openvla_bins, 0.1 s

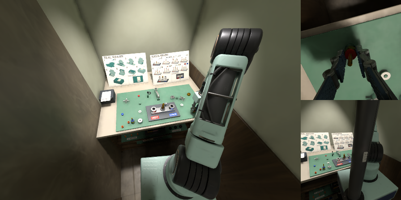R 357 78 813, 1 65 76, -98 16 -13, 23. Base. Camera 712, 0 -66 -75

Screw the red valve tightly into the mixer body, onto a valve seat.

128 125 125 128 128 128 21 128 128 128
